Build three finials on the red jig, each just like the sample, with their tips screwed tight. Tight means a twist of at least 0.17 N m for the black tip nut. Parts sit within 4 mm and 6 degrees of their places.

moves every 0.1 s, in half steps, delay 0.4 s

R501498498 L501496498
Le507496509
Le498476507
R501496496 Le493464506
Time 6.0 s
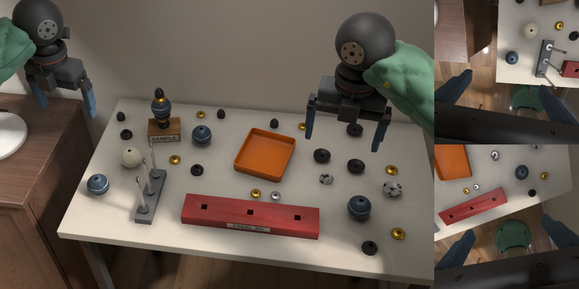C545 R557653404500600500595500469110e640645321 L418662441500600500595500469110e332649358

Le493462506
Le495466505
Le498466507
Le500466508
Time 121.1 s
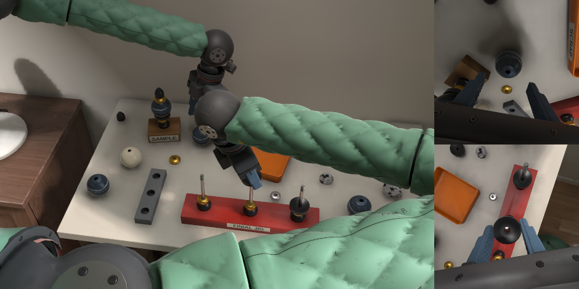C545 R517688413532594511534500406043e599613333 L486708479478597485557500418070e382605467

R498502499
R498494499
R500484498
R506476500
R511474503
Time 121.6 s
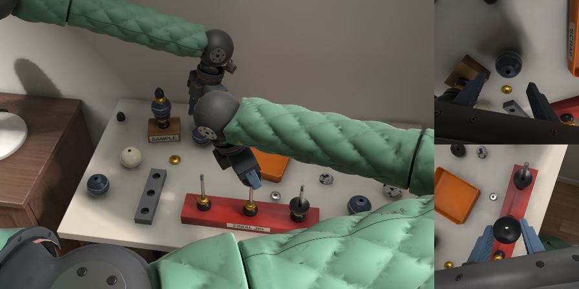C545 R517688413532594512534500406043e599613334 L486708479478597485557500418070e382605467

R518482506
R522488507
R516492504
hold
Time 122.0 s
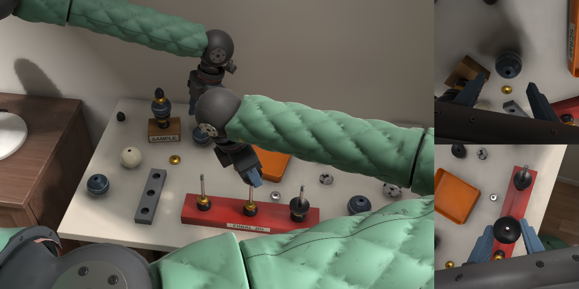C545 R518686413532594511534500406043e599612333 L486708479478597485557500418070e382605467

hold
hold
R486498495
R480500493
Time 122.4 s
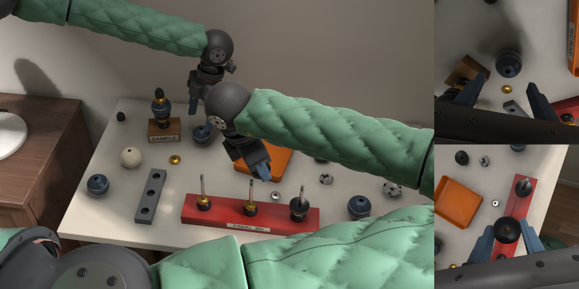C545 R522684414532594511534500406043e600612329 L486708479478597485557500418070e382605467

R475502492
R477504491
R482504492
R488504495
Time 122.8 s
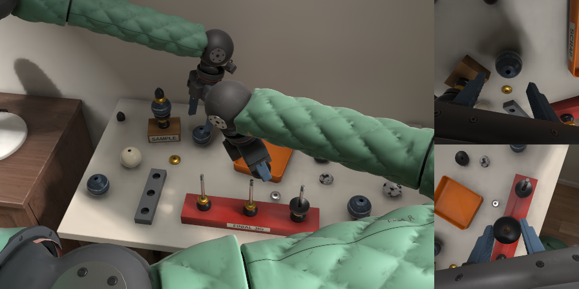C545 R522684414532594511534500406043e600612330 L486708479478597485557500418070e382605467

R493504498
R496504499
R498506499e498498507
R498508499e498500507
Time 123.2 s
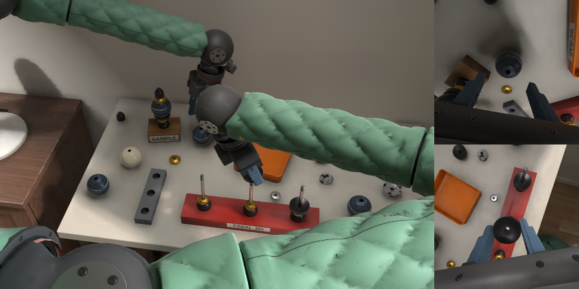C545 R518685413532594511534500406043e599612333 L486708479478597485557500418070e382605467

R496506499
R495506497
hold
R498498499
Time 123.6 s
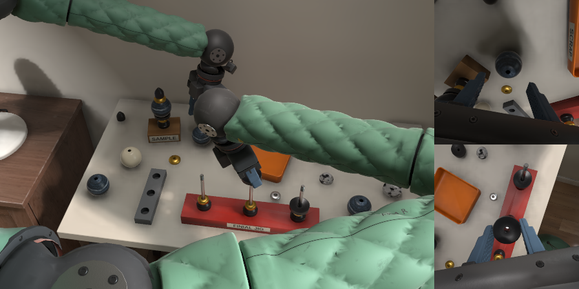C545 R517687413532594511534500406043e599613334 L486708479478597485557500418070e382605467

hold
hold
R498520499
R498544499
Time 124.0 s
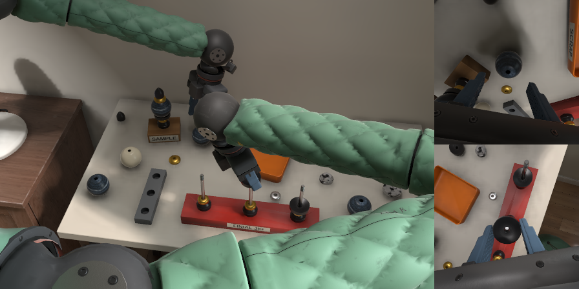C545 R517689413532594511534500406043e599613334 L486708479478597485557500418070e382605467

R498562499
R498564499
R497558497
R497544497e493520514
R496526499e497510511
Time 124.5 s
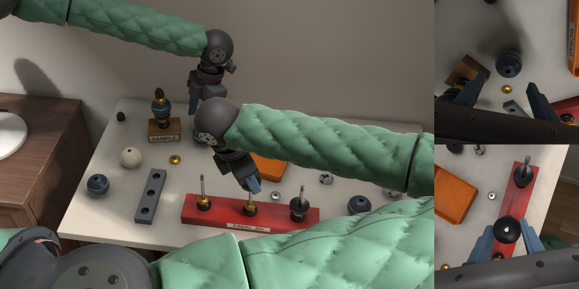C545 R517692413532594511533500406043e599615335 L486708479478597485557500418070e382605467

R498512499e498506507
Re497504505
hold
hold
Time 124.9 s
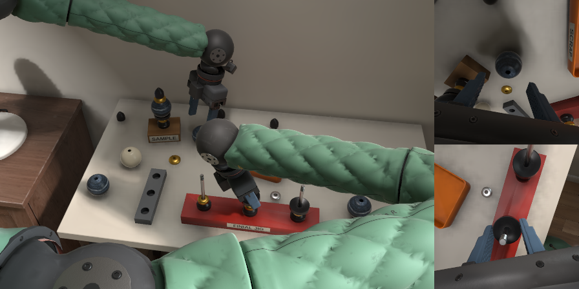C545 R517706413532594511534500406043e598621337 L486708479478597485557500418070e382605467

R498498499
R498498499500500500516
hold
hold
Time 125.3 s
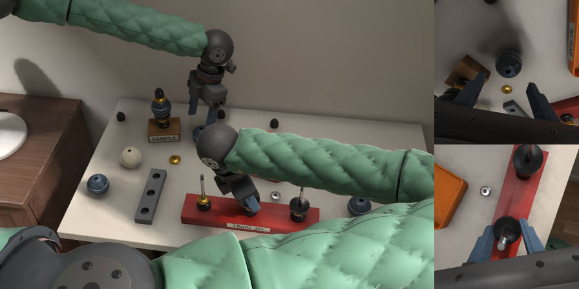C545 R517708413532594511534500406043e598621337 L486708479478597485557500418070e382605467

hold
R498492499
R500472502
R509452510499498502500
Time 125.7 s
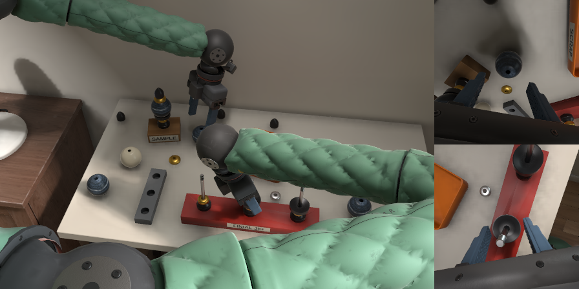C545 R517708413532594511534500406055e598621337 L486708479478597485557500418070e382605467

R531454532498494507500
R552470553497490511500
R565496564495490512500
R568512567495490512500e501496496
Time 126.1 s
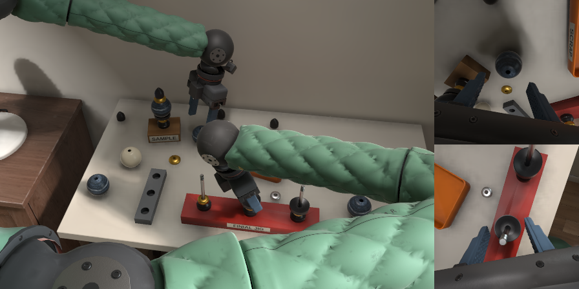C545 R518705413532594511534500406059e598620337 L486708479478597485557500418070e382605467

R568520568495490512500
R571520569495490514500
R571520569495488514500
R571518569495488512500
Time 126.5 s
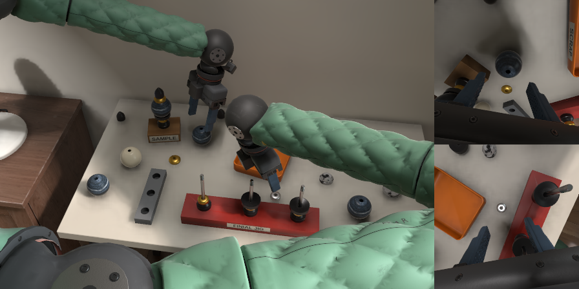C545 R529701424524597510540500408059e600617330 L486708479478597485557500418070e382605467

R568520566495490512500e491508537
R568522566495490512500e488510544
R568520567495490512500e486514551
R565518564492490510500e484514553
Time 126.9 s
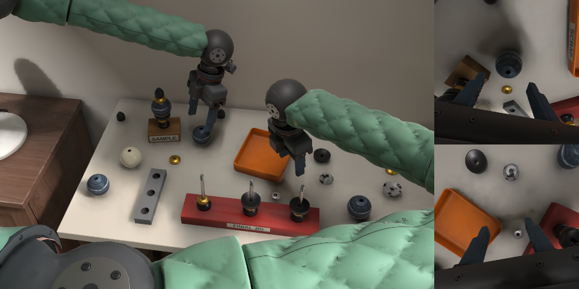C545 R545706439513599507547500412059e600618330 L486708479478597485557500418070e382605467

R554514552494492508500e483514556
R541508539498494507500
R521504519499496504500
hold
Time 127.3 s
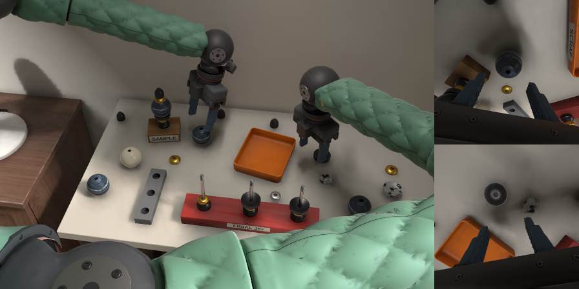C545 R560712454504600502553500415059e598619337 L486708479478597485557500418070e382605467

hold
hold
R498518499
R498540499
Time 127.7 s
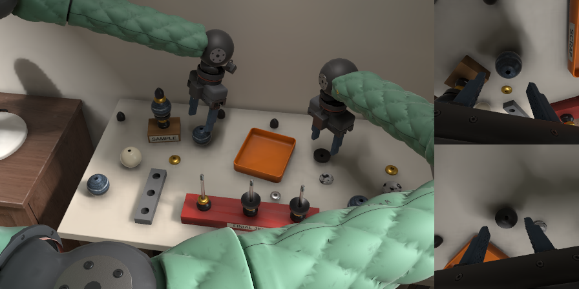C545 R567714461499600500557500418059e596620342 L486708479478597485557500418070e382605467

R498548499
R498538499
R497524497
R497510497
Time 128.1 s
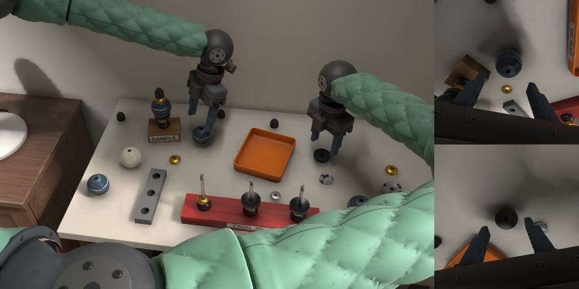C545 R567717461499600500557500418059e596621343 L486708479478597485557500418070e382605467

hold
hold
R498496499500500498475
hold
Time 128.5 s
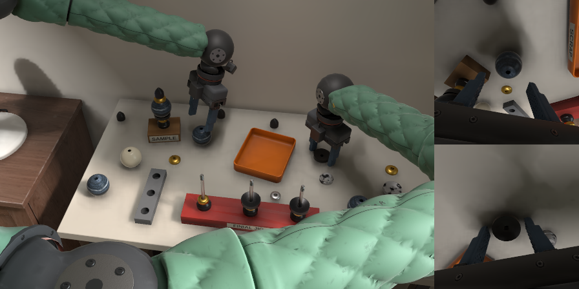C545 R567725461499600500557500418059e596624345 L486708479478597485557500418070e382605467

hold
hold
hold
hold
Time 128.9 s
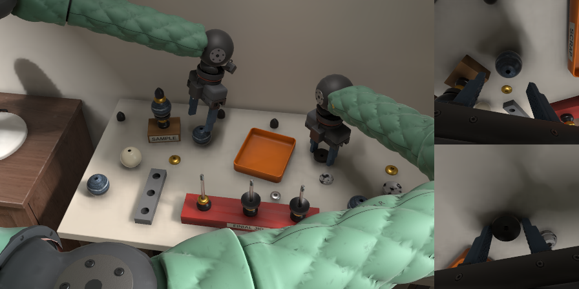C545 R567725461500600500557500418044e595625345 L486708479478597485557500418070e382605467

R495468497
R486440493
R462422481e503474495
R436426465
R417436455
R409452448
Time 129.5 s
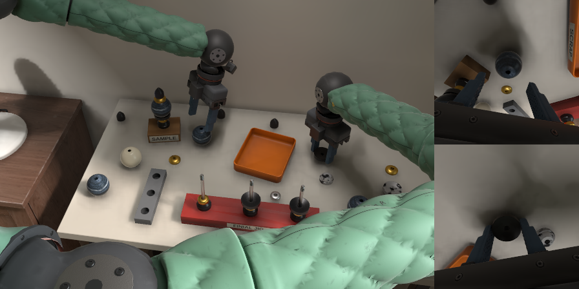C545 R567721461500600500557500418044e596624344 L486708479478597485557500418070e382605467

R404458448
R405458447
R403458448e500490506
R400458447e499490511
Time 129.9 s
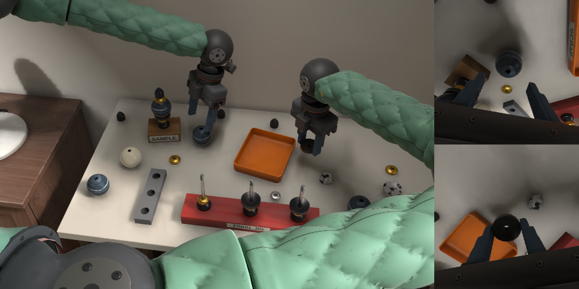C545 R553708453501600500557500418044e597618340 L486708479478597485557500418070e381605467

R400458445e496490516
R402458446e495490520
R402456446e495490522
R403458448e493490529
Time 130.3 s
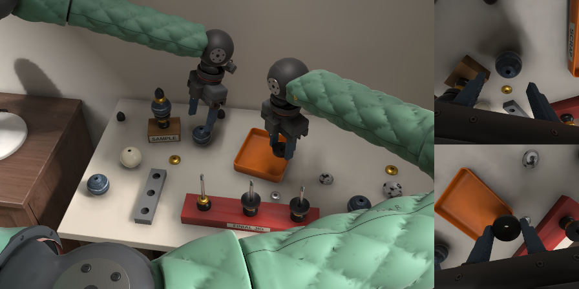C545 R534700443501600500557500418044e598616337 L486708479478597485557500418070e382605467

R400458447e490488535
R407460449
R417464455
R431472462
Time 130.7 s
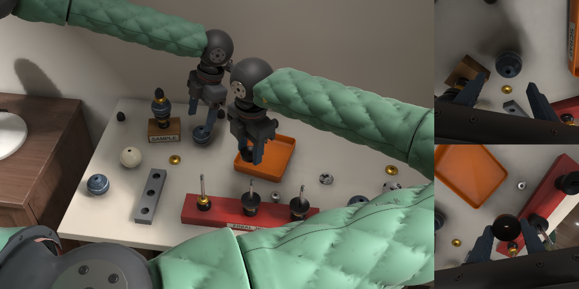C545 R514691431500600500557500418044e598613339 L486708479478597485557500418070e382605467

R462484479
R488498493
R500504498
R500504500
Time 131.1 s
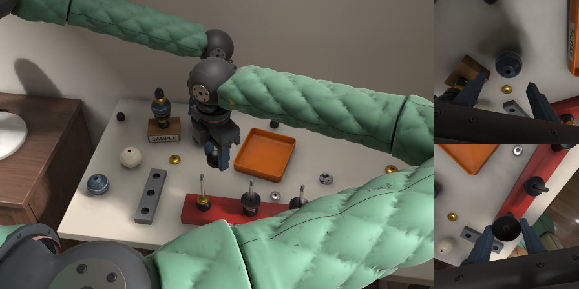C545 R498685423501600500557500418044e595610346 L486708479478597485557500418070e382605467

hold
R498498499
R498498499
hold
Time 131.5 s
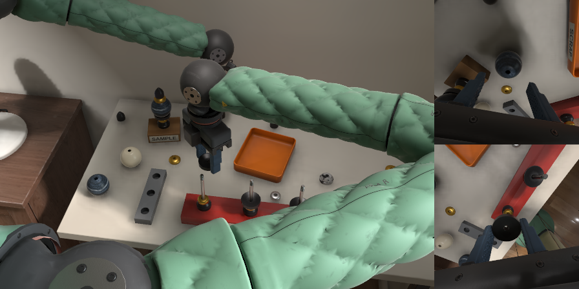C545 R494684420500600500557500418044e594610348 L486708479478597485557500418070e382605467

hold
hold
R490498492
R483500488
R478502485
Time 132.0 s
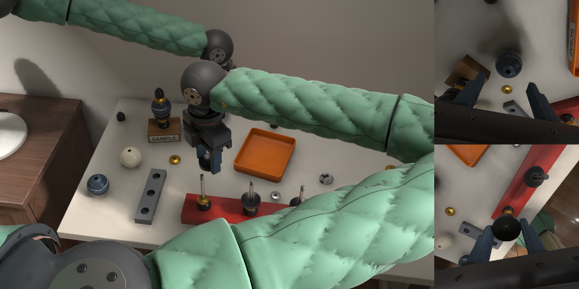C545 R494685420500600500557500418044e594611348 L486708479478597485557500418070e382605467

R480502484
R484504487
R490504492
R493504498e498502507
R496504499e499504504
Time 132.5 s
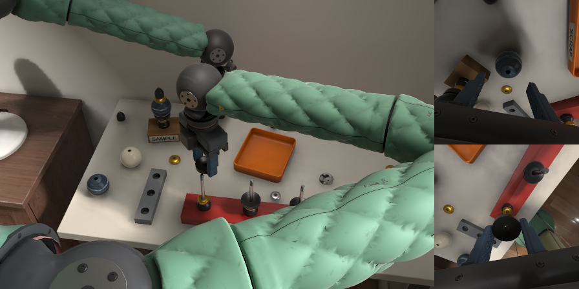C545 R491685418500600500557500418044e594611350 L486708479478597485557500418070e382605467

R498506499e500504502
R498506499
R496508499
R496508499
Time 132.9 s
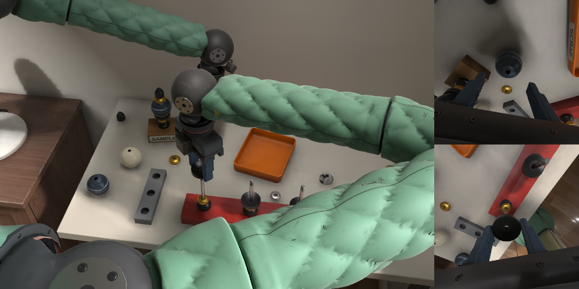C545 R489687417500600500557500418044e594612351 L486708479478597485557500418070e382605467

hold
hold
hold
R497520497
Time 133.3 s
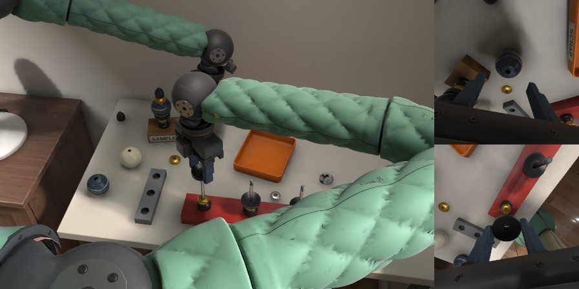C545 R489689417500600500557499418044e593612351 L486708479478597485557500418070e382605467

R497544497
R498560499
R498566499
R498558499e496528509
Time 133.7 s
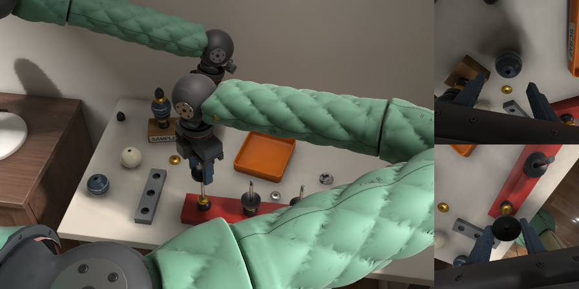C545 R489690417500600500557500418044e593612351 L486708479478597485557500418070e382605467

R498544499e498522507
R498526499e499514504
R498512499
R498500499
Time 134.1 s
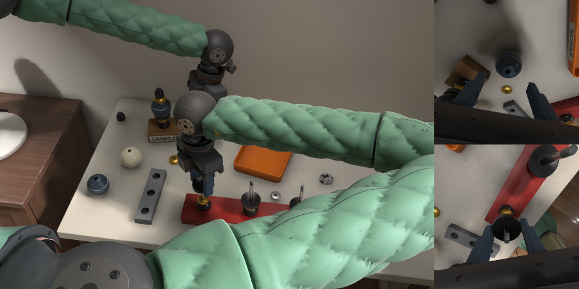C545 R489702417500600499557499418044e593619353 L486708479478597485557500418070e382605467

hold
hold
R498498499500500500515
hold
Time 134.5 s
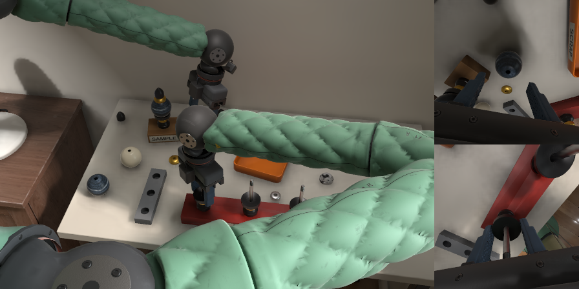C545 R489709417500600500557500418044e592622353 L486708479478597485557500418070e382605467

hold
hold
R498492499
R494470500500508502500
R488446501497516505500
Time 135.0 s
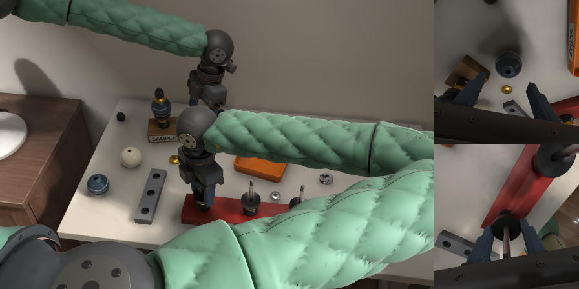C545 R489709417500600500557500418045e592622353 L486708479478597485557500418070e382605467

R474436502496526507500
R460442506494532510500
R449458511495536512500e490492527
R444476514495536514500e487498532
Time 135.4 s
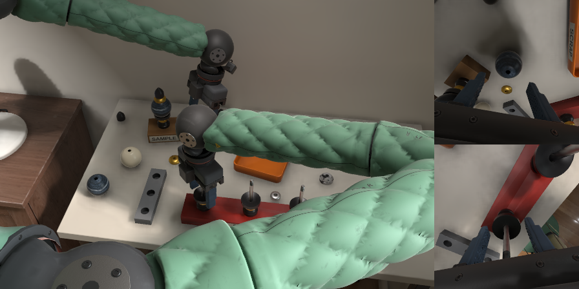C545 R489707417500600500555500417059e593621353 L486708479478597485557500418070e382605467

R439492513497536513500e484512535
R437502514497536513500
R434506514499534513500
R434512514499534513500
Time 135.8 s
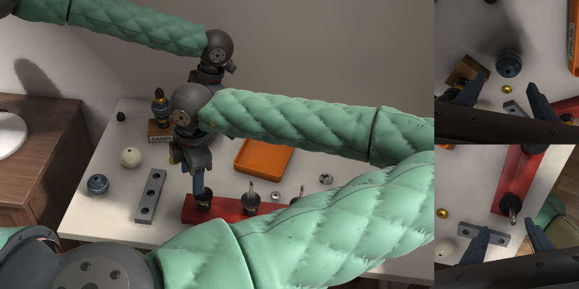C545 R482696418492600497536500407059e591618356 L486708479478597485557500418070e382605467

R432514517500536515500
R433512519501536514511e480530534
R434512516503534514500e474530535
R434512516503534512500e474536535
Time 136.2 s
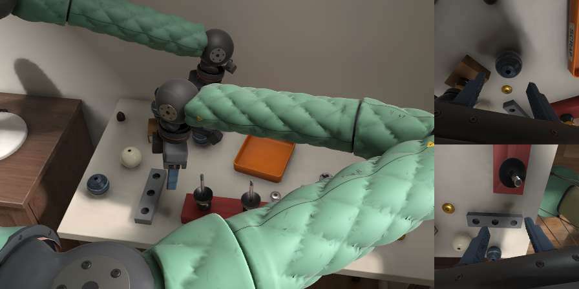C545 R471696421484599498514500401059e588621364 L486708479478597485557500418070e382605467

R434512516503536514500e477538531
R434512518503536514500
R434512518505536513500
R434512518507534511500
